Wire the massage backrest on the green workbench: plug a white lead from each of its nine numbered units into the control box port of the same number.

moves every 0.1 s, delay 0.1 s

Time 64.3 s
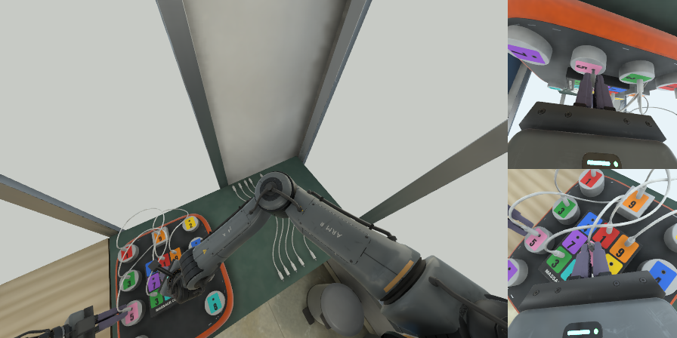C555 R417684260433572518525500597010e514595295 L392685232554576535446500584010e383599147

R501506500 L500506499
R502506500 L501506499500500501500
hold
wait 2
L501505499
R502508499 L501508499
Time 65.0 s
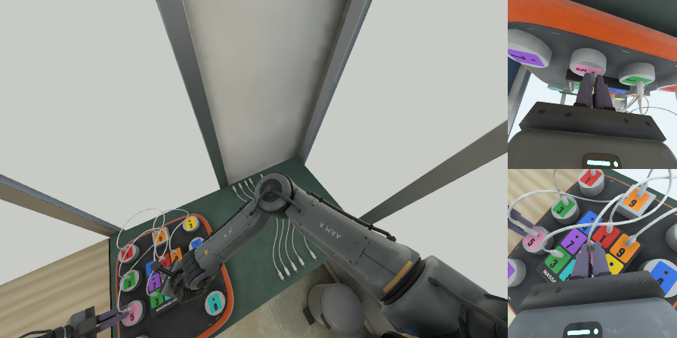C555 R417685260432571518525500597010e514596294 L392686232555576536446500584009e383600147

R503511499 L501511499
R504512499 L501513498
R505512499 L502515497
R506514499 L502513497
R507515498 L502514496
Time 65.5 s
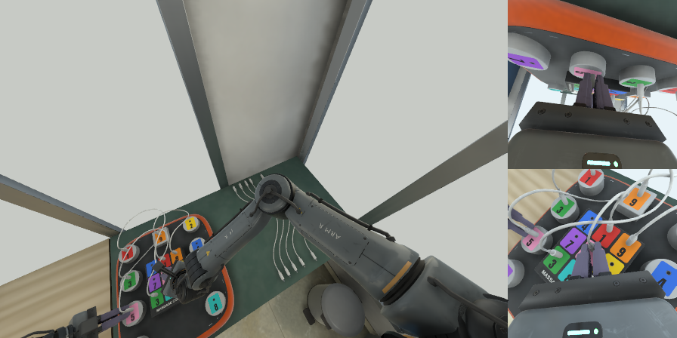C555 R417686260430569518526500597010e514597294 L392688232556575536446499584010e384602148

R507516498 L502515496
hold
hold
hold
R505510499 L502508498
R502505499 L501504499
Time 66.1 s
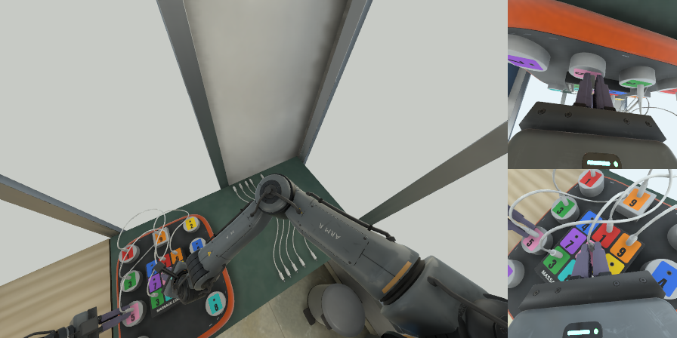C555 R417686260430569519526500597010e515597294 L392688232556574536446499584010e384602147

R501502500 L500501500
R499499500 L500499501
hold
hold
R500500500499500500510 L500499501500500500510
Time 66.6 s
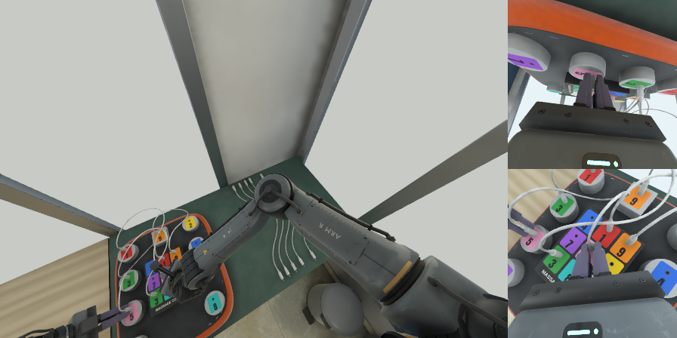C555 R417685260433572518525500597010e514596294 L392688232554577535446500584010e383601148

R500500500499500500509 L500500500500500500509
hold
hold
hold
R501500500 L499500499
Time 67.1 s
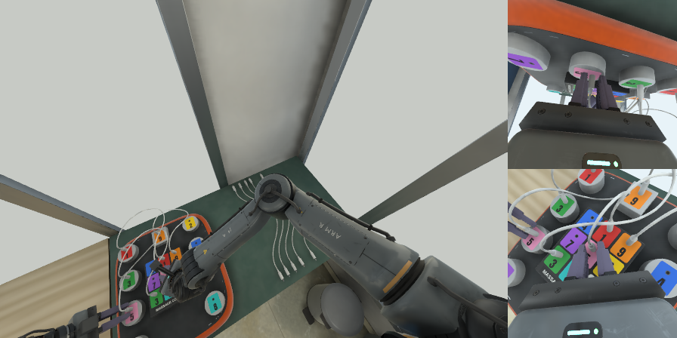C555 R416685260433572517525501597020e514596294 L392688233554577535446500584019e383601148

R504497499 L497496498
R508491498 L494491496
R512483497 L490483494
R514477497 L488475493
R513472498 L488469492
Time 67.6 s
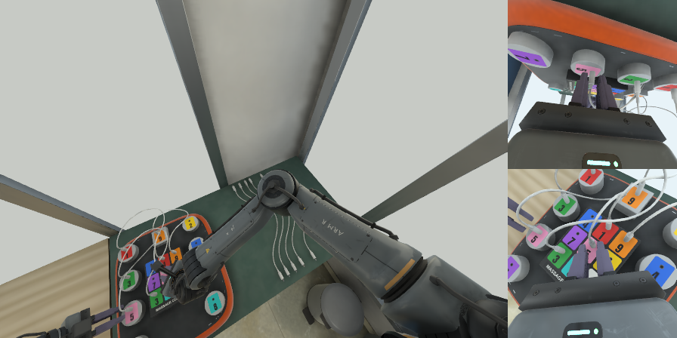C555 R420681259433572517525501597019e516594296 L390684231554577535446500584019e382597146

R512470499 L490466493
R509471502e507483510 L492468495
R508474505499500501503 L495472499501501500503
R511476507497500501500 L496474503504502501500
R517479510494500501500 L497476507505502502500
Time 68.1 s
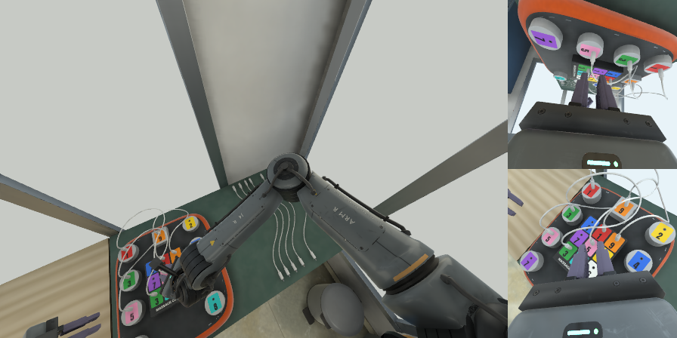C555 R427664260432572516525502597019e523585304 L384665228553577536446498584019e380578143

R521484511491499502500 L498482512507503504500
R526490512489499502500 L500489518509504506500
R531496512486500501500 L502495524511505507500
R535500511483500500500 L503498530513506509500
R539501509480499499500 L506501536514507512500
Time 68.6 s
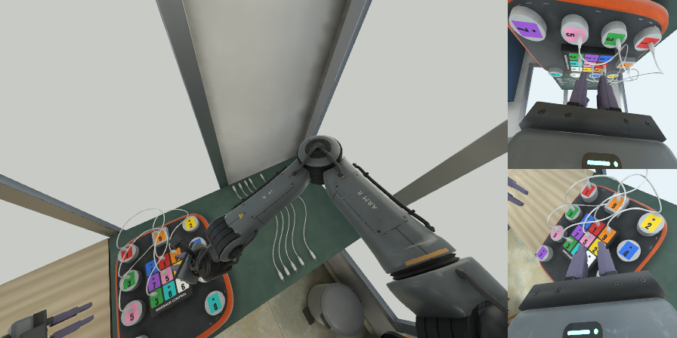C555 R439658265430572503525519595022e541583313 L384658236549576543453482586022e380574142

R542500507478499498500 L509501541515508515500
R545500504477499495500e555499504 L513500545516508517500
R546501500476499493500e549494501 L515500547516508518500
R544501497476499490500 L518500547515508520500
R543501494477499487500 L522500548513508522500
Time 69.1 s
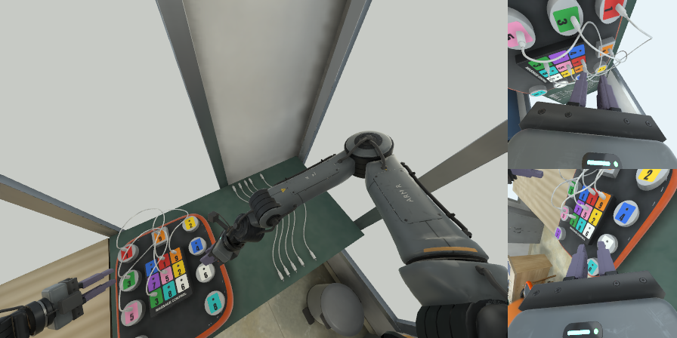C555 R462658268435571473526554580022e572583317 L389658259536573558476447581022e381592147

R540500491479499485500 L527500547511508523500
R538500488481499483500 L531500547510508523500
R535501486482498481500 L535500545509507524500
R533501484484498479500 L538500544507507525500
R531501481487499477500 L542500543505507526500
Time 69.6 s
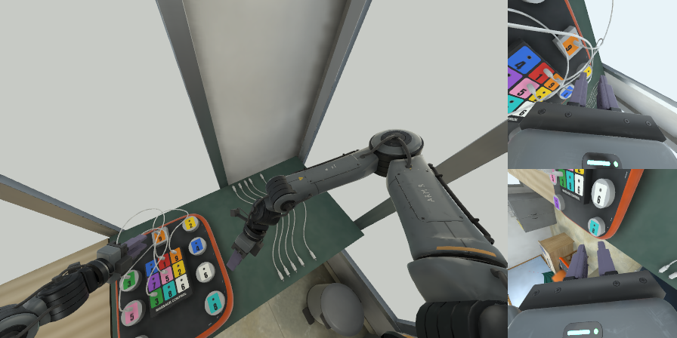C555 R484658263457570444544571555022e583581316 L405658284514571569516429569022e384612162

R531501479489498476500 L544500541504507527500
R531500477491498475500e480494504 L547500539502506527500
R530500475494499474500e477492503 L548500538500506527500
R528500473497499474500 L549500537497506526500
R525501473499498475500 L548500534496505526500
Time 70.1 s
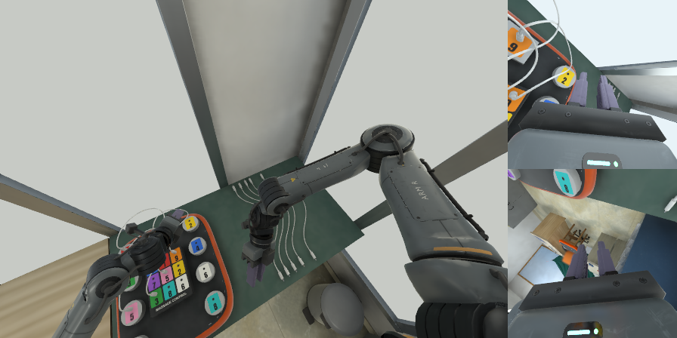C555 R501658251491570429573553543022e575578317 L430658307489568573558445560022e395627191

R522502474501498477500 L546501530495505524500
R519504475503498479500 L542505526494504521500
R515514476504499482500 L537515523494504518500
R513525478504499485500 L531526520494503516500
R510535480504499488500 L523538517494502512500
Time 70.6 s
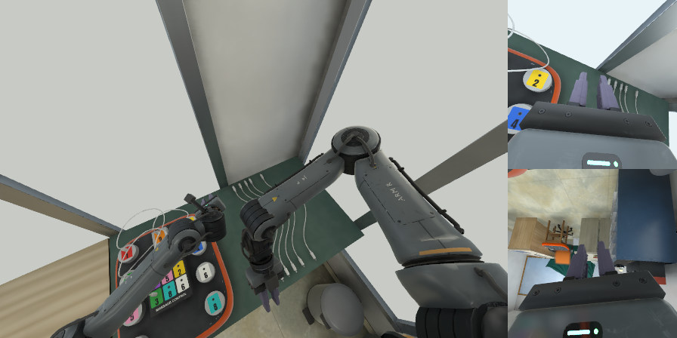C555 R512661237522570432587518546022e558581316 L454661324467565568580481557022e411624223

R509542483504499491500 L518546515495502509500
R507545487503499494500e477527489 L509548511496502506500
R504545491502500496500e481525489 L503548508498502504500
R502544494 L500547505499501502500
R502540496501500500500 L499542503
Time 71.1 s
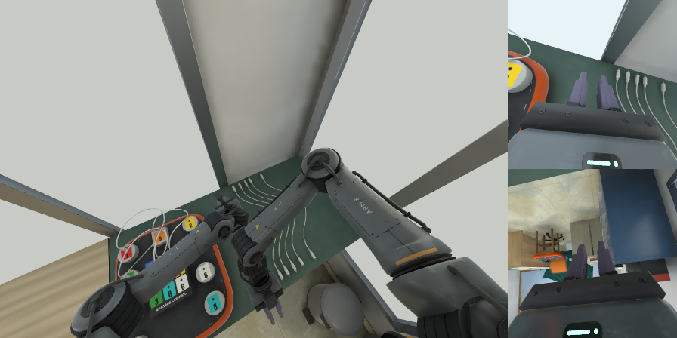C555 R517686228534569436588500548022e543598310 L462687332457564564583500555022e427619239

R501528498 L500531501
R500518500 L500519500
R500508501 L500509500
hold
R500500500
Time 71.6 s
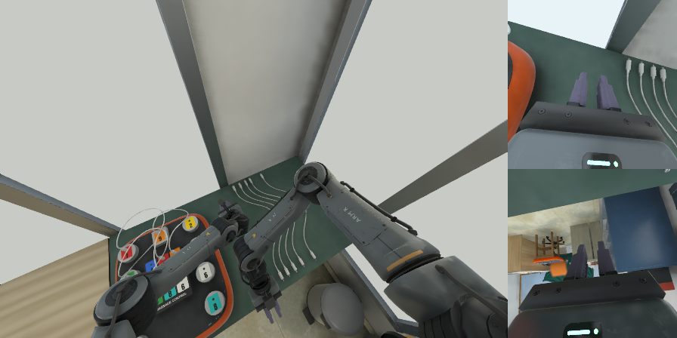C555 R518697228534569436588500548022e541603307 L462699332457564564583500555022e431620240

hold
B501499500
B505492500
B513480500
B522468500
B527460499
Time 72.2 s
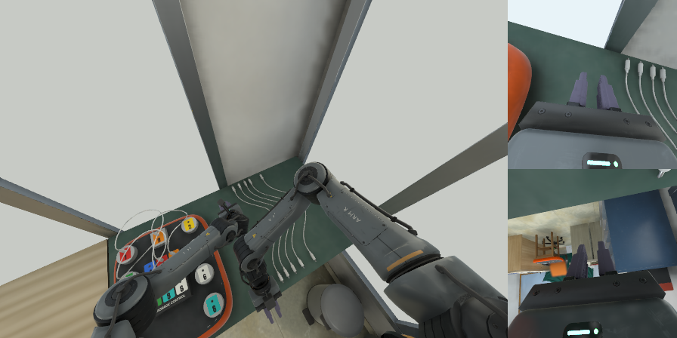C555 R517697227534569436588501548022e542603308 L461699331458564564583500555022e431620240

B527459499
R500500500 B523466500
B515478500
hold
hold
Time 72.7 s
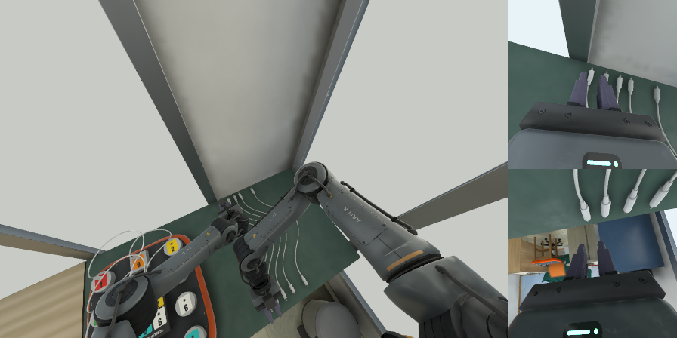C555 R518697228534569437588500548022e541603307 L462699333458564564583500555022e431620239

R498501497 L498502497 B500500500
R498504503 L498503502500501500500
R497507509 L498504508500502500500
R493513509 L493510507500504500500
R491518508 L490516505500505500500
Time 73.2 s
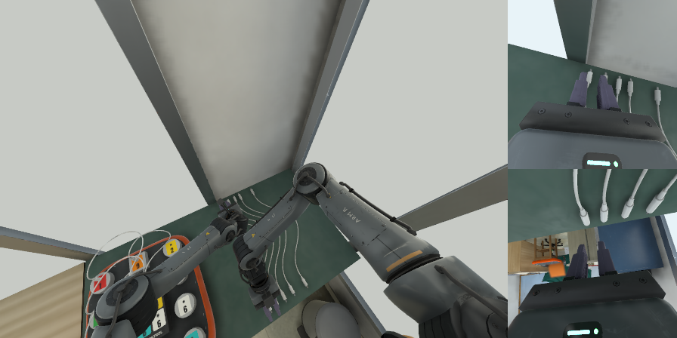C555 R517699229534569437588500548022e540603307 L461700334458564565584500554022e431620240

R492520509 L492516507500504500500
R495519508 L495515507500503500500
R498515505 L498513503
R499510501 L499509500
R500505499
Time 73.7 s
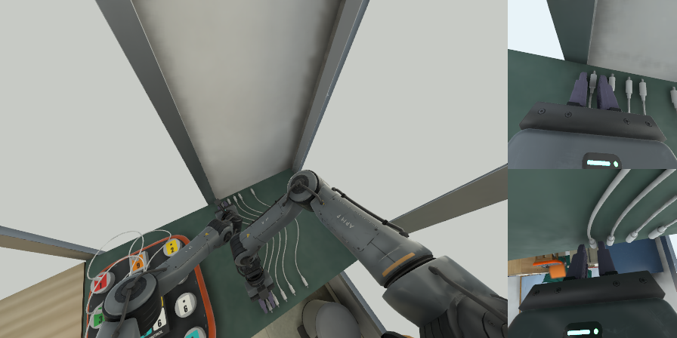C555 R513709233534569436588500548022e537608303 L457709336463564567587500549022e434621241

R500502500 L500502500
R500502500501500500478 L500502500499500500478
hold
hold
hold
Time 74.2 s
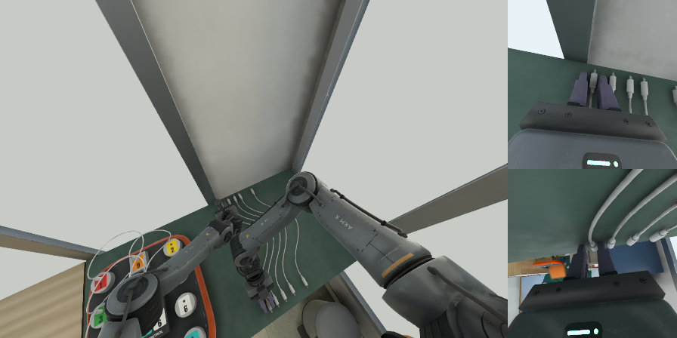C555 R513709233535569437588500548013e536608303 L457709336463564567587500549022e435621241

L500502500500500500500
hold
hold
hold
R501495500 L498495499
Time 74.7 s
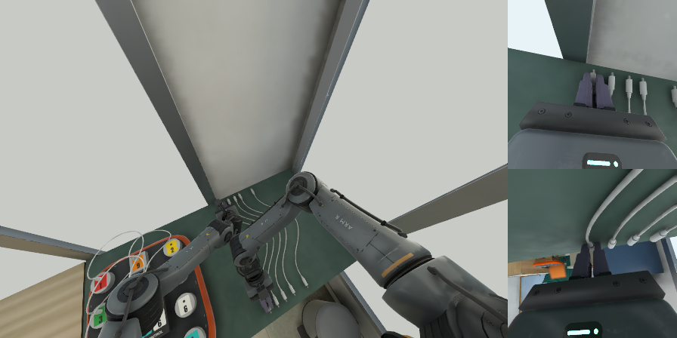C555 R513709233535569437588500548010e536608303 L458709337463564567588500548010e435621241

R501486500 L498486499
R500471500 L500471500
R500459501 L500460501
R500453501 L500453501
R500451500499500500500e509471513 L500451501
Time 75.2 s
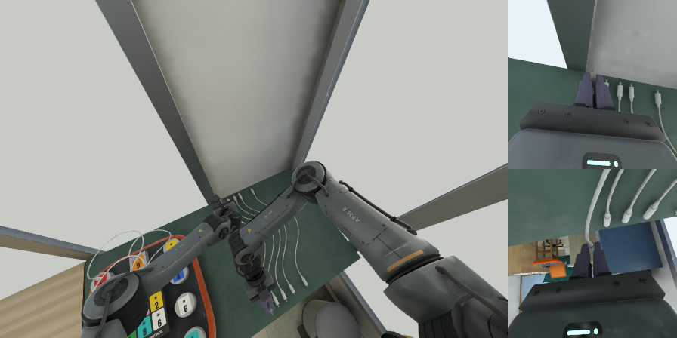C555 R513695233534570437588500548010e540602307 L457695336463564567588500548010e427617240

R500452499 L500453500
R500456500 L500457500
R501467500 L499467500
R500479500 L499480501
R500490499 L500491500
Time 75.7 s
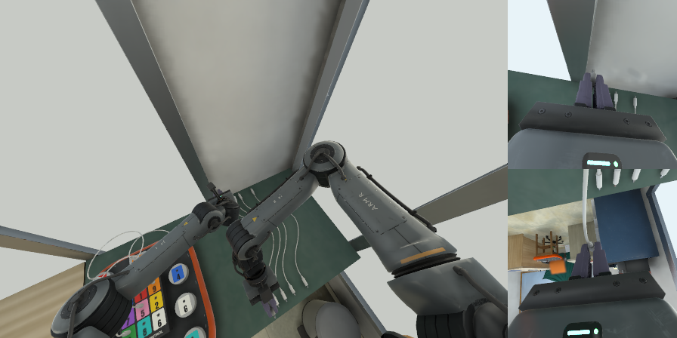C555 R513673233534570437588500548010e545588313 L457673336463564567587500548010e419613238

hold
hold
hold
hold
hold
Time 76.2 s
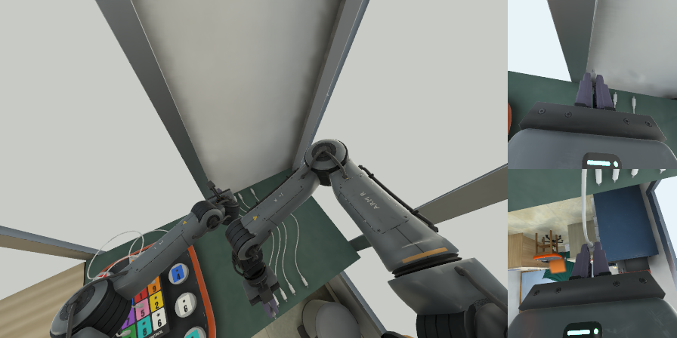C555 R513671233534569437588500548010e545587313 L457672336463564567587500549010e419614238

B497503500
B490510500
B480520500
B471530500
L499501497 B464537500
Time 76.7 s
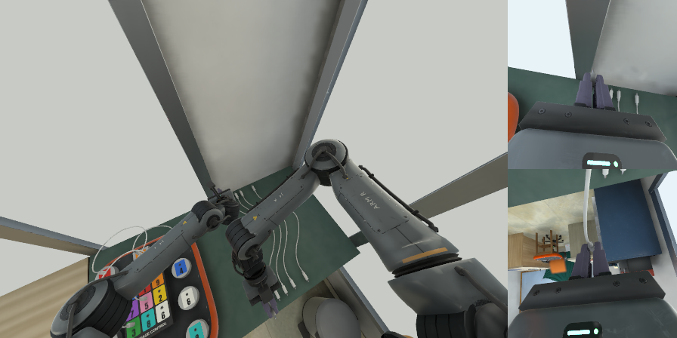C555 R513671234534569437588500548010e545587313 L457672337463564567587500549010e419614238

B459541500
B457543501
B458542501
B461539500
B467533500
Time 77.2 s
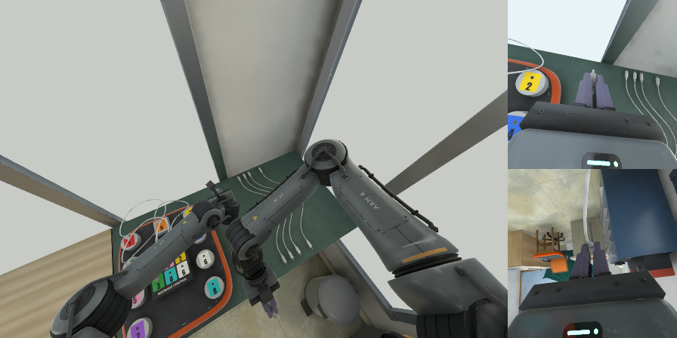C555 R513671233534569437588500548010e546587316 L457672336463564567587500549010e420614241

B475525500
B484516500
hold
hold
hold
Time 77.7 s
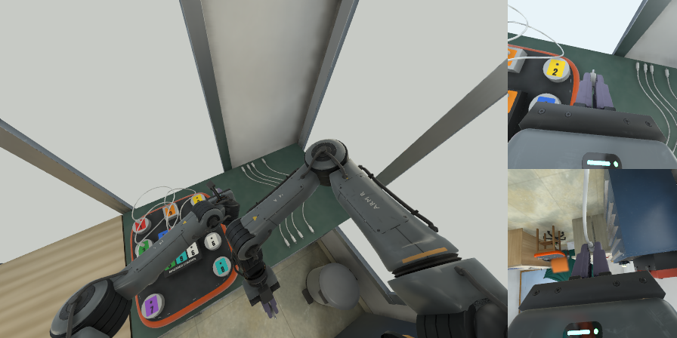C555 R513671233534569437588500548010e545587313 L457672336463564567587500548010e419613238

hold
hold
hold
hold
hold
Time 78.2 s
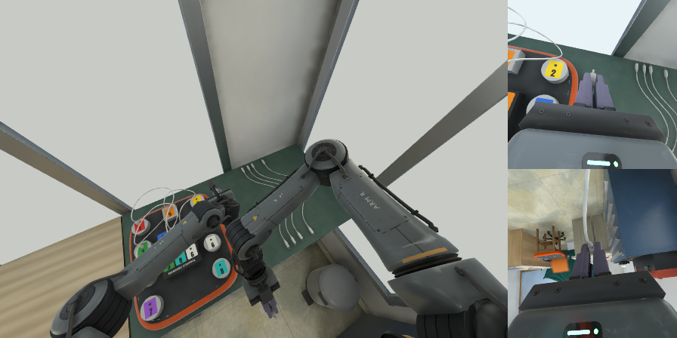C555 R513671233534569437588500548010e545587313 L457672336463564567587500549010e419614238

hold
hold
hold
hold
R500498501500500501500 L497498499500500499500
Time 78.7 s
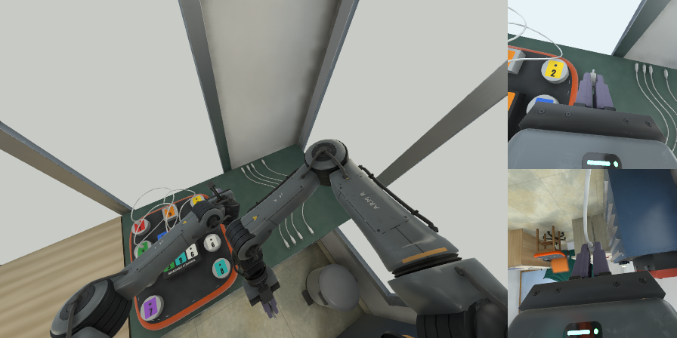C555 R513671233534569437588500548010e545587313 L457672336463564567587500549010e419614238

R501496503499500502500 L493496498501500498500
R501492507498500503500 L487492495502499497500
R501489510498500504500 L482489492502498495500
R501487515497501507500 L476487489503498493500
R500486519496501509500 L470486486503498491500
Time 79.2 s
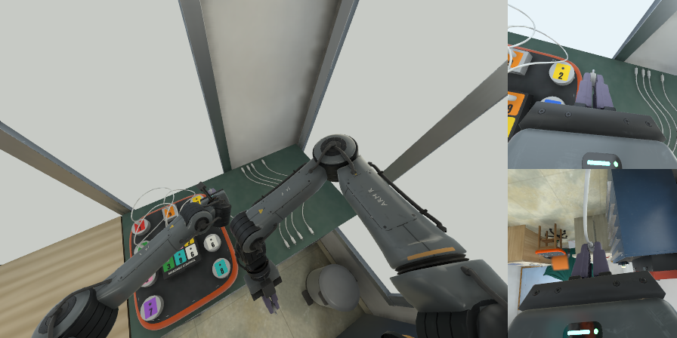C555 R514667238528570434588509547010e553583316 L449667333466565568586492550010e410613232

R499485524496500510500 L465485481504498489500
R497485527496500512500 L462485477504497487500
R495487532497501514500 L459486472504496485500
R493489536497501516500 L458489468504496483500
R489492540498501518500 L455492462504495481500
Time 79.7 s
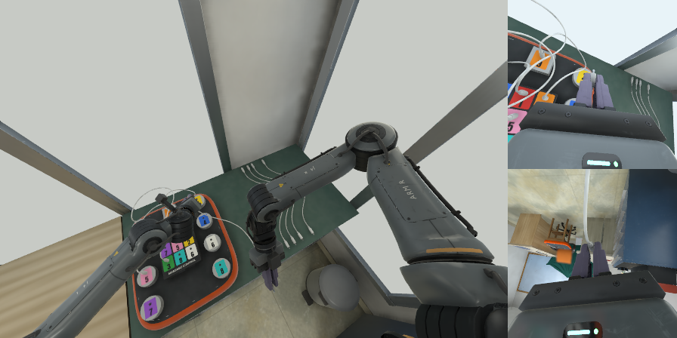C555 R512660252513570430584530545010e567577317 L431660321478566571579469553010e394612214

R485495542499501520500e527490499 L455495458503495480500
R481497542501501521500 L459498455502494479500
R477499543503501521500 L463499454501494478500
R472500541505501521500 L468500453500494477500
R468501539507501521500 L473500452498494478500
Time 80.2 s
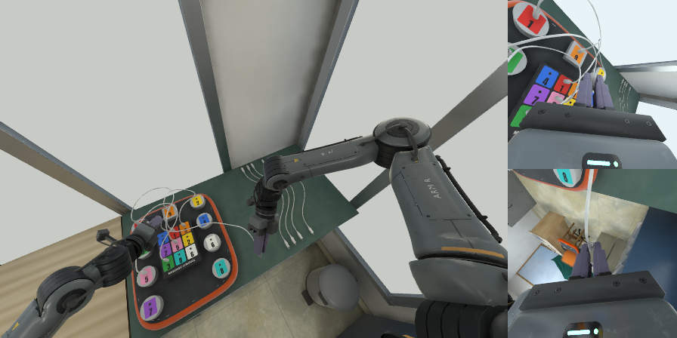C555 R502657275484570430567559545010e581573316 L408658297497568573554440559010e380605180

R465501536508502520500 L478500453497494478500
R462500534510502519500 L483500454496494478500
R459500530512501518500e492502501 L486501454495493479500
R457500527513501517500e489503501 L489500455494493479500
R455500524514501516500e486504501 L492500455492493480500
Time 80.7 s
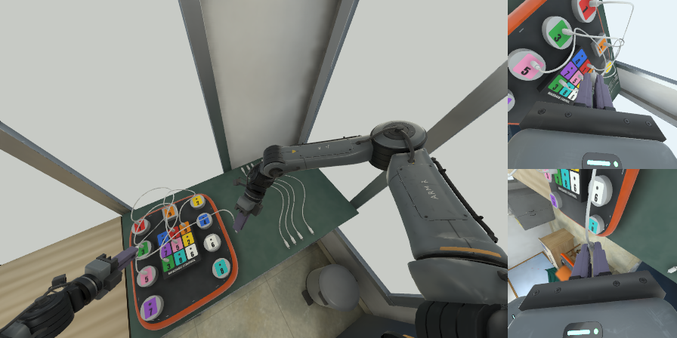C555 R479658295455571446542570558010e579576317 L398658269518571568514429569010e378585150

R453500520516501515500 L495500456491493481500
R451500516517501514500 L499501458490493481500
R450500512518502512500 L502501461490493481500
R447500506519502510500 L505500464489493482500
R445499501520501509500 L508500466488493483500
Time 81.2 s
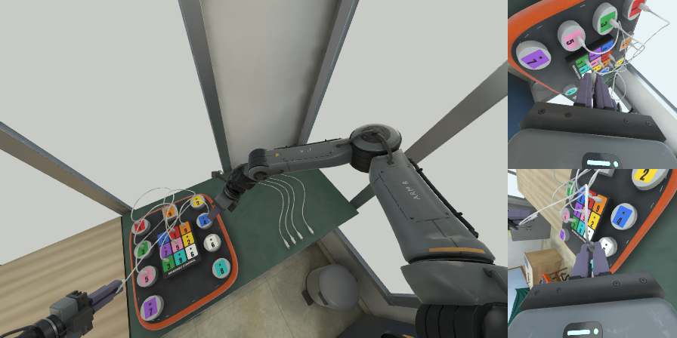C555 R452658304437572470527557578010e566579317 L398658246535573558480445581010e381570139

R445500494520501507500 L510500471487493485500
R447500489520501505500e454499494 L512500476486493486500
R451500484520501503500e452497491 L512500481486493487500
R456500481518501502500e453498488 L511500487487493489500
R463501478516501501500e456497486 L509501491488494490500
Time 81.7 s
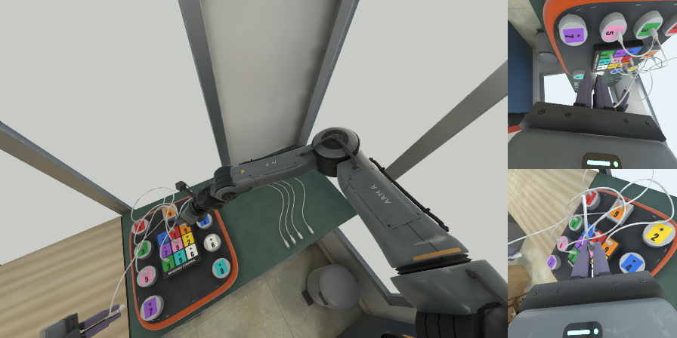C555 R425658298431572497524527593010e542579313 L404658234547575545457474587010e383566137

R469502478515501500500 L508503495489495492500
R474505478513500499500 L506506498491495493500
R479510479510500498500 L504511501492496495500
R484515481508500498500 L503516503493497496500
R489517484507501499500 L503519505495497497500
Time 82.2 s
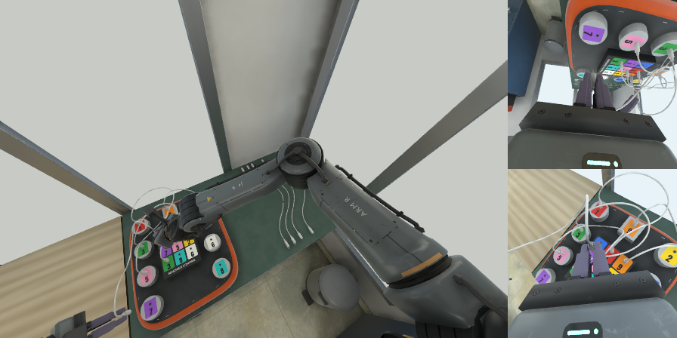C555 R411662287432572513524505597010e522580304 L407662233553576537448495585010e381573141

R494518487505501499500 L502521506496498498500
R497519489503500499500 L501521506497499499500
R499518493 L500519505
R500516497 L500517503
R500511498 L500513502
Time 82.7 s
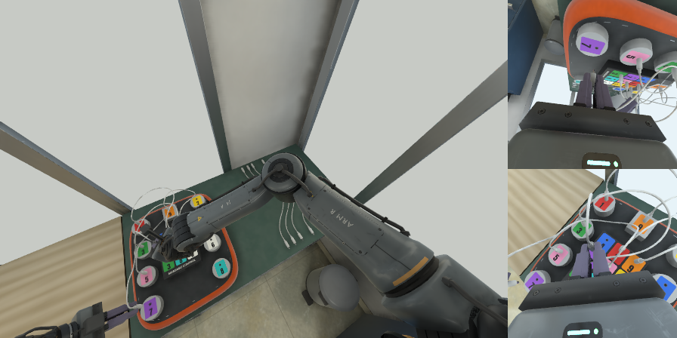C555 R409671282433572517525500597010e517585300 L407672236554577534446500584010e379581145

R500508499 L500508501
hold
L500501500
hold
L500500500
R500500500
R500502500 L500502500500499500500
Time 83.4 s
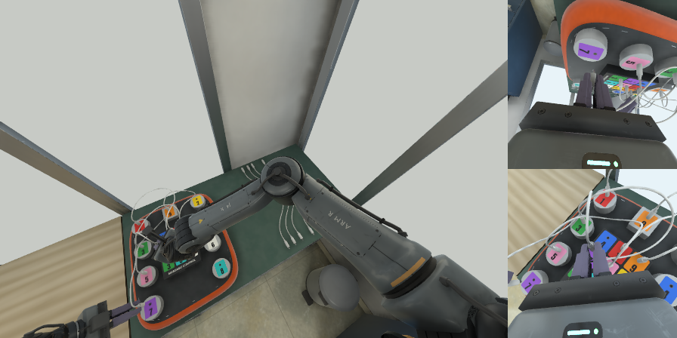C555 R409674281433572517525500597010e517587299 L407675236554577535446500584010e379584147

R500505500501500501500 L500505500
R500509499 L500509499
R500511499 L500512499
R500513500 L500513500
R500513500 L500513500
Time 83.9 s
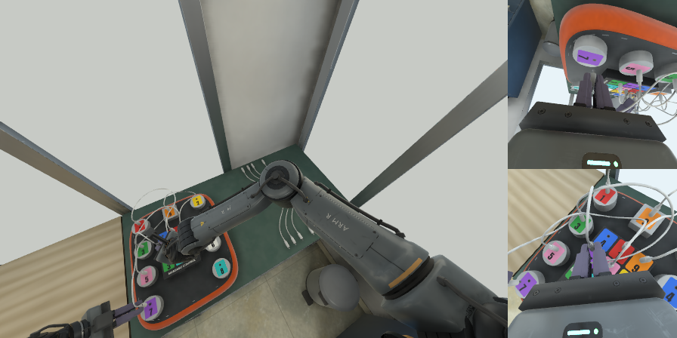C555 R409678281432571518525500597010e516589299 L407680236554577535446500584010e379586147

R501512499 L500512500
R501510499 L501510500
R501509500 L500508500
R501507500 L500507499
R501506500 L500507498
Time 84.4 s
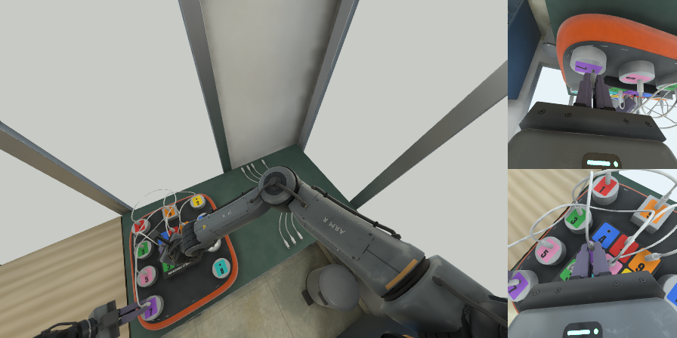C555 R410684281432571518525500597010e516593297 L407685236554576535446500584010e379589149

R501505500 L500508498
R501504500
hold
hold
R502506500 L501509498e499501503
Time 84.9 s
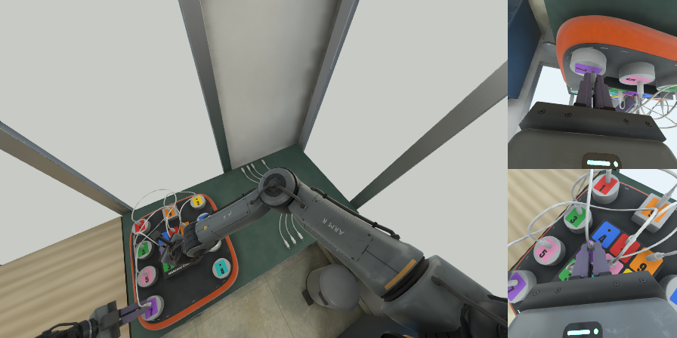C555 R409685281432571518525500597010e516594297 L407686236555576536446500584009e379590149

R503509499 L501512497
R504511499 L501514496
R505513499 L501514496
R506514498 L502516495
R507515498 L502517495
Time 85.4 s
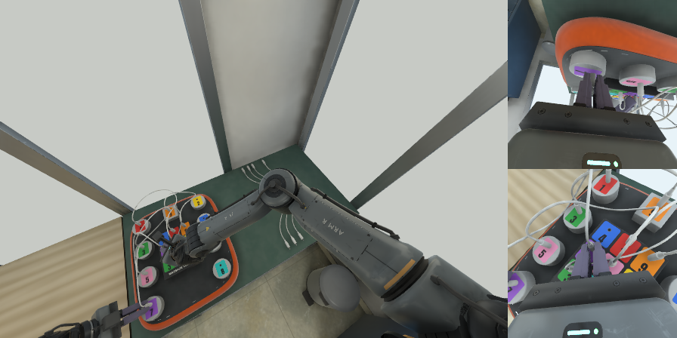C555 R410686281430570518525500597010e517595297 L407687236556574536446499584010e379590150

L502516495497499503500
hold
hold
hold
R504508499 L501508497
R502504500 L501504499
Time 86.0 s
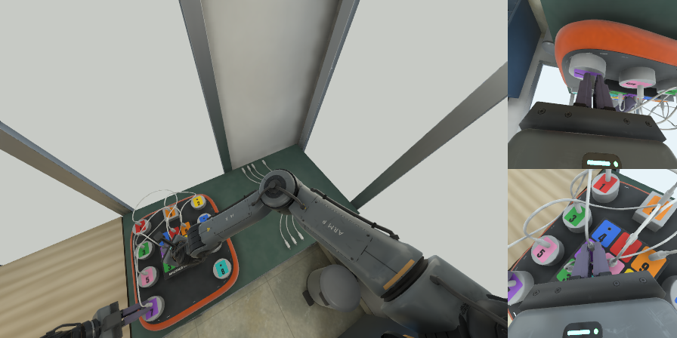C555 R410686281430569518525500597010e517596296 L407688236556574536446500584010e380591150

R500501500 L501501500
R499499500 L500499501
R499498500 L500498501
hold
hold
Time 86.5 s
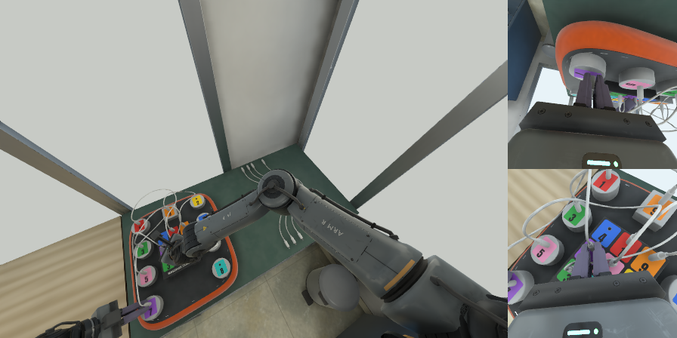C555 R409686281433572518525499597010e515595296 L407688236554577535446500584010e379590150

R500499500500500500510 L500499500501500499510
R500500500500500500509 L500500500501500499509
hold
hold
hold
R501500500 L499500499
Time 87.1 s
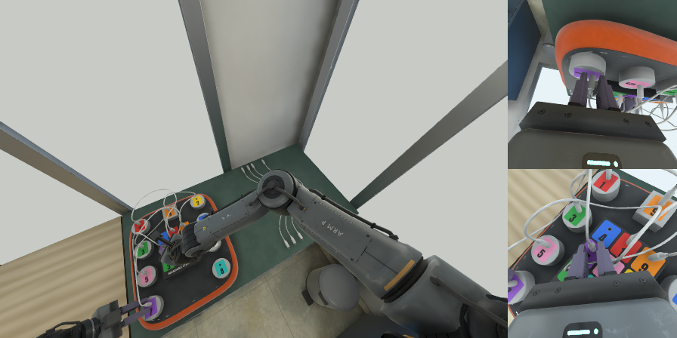C555 R409686281433572518525500597020e515595296 L407688236554576535446500584019e379590150

R504497499 L497496497
R508491498 L494491496
R512483497e507485510 L490482494
R514476497 L488475492
R513471499 L488469491
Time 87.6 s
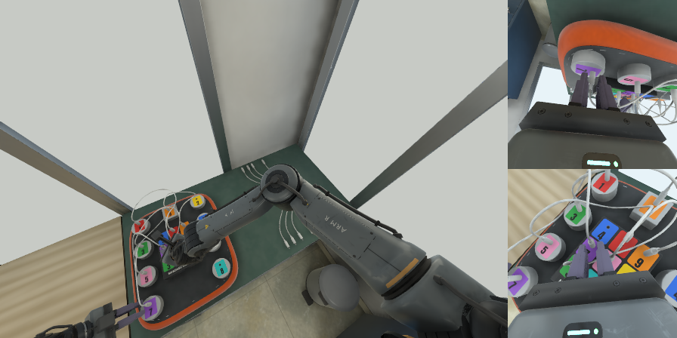C555 R413680280433572518525499597019e519589300 L404682234554576535445500584019e379584147

R511469501 L491466491
R508470506 L495468493500501500500
R505473511500501500507 L499471495500502500507
R505475518500503500500 L505474497500505499500
R507477525500504500500 L509476500500509499500
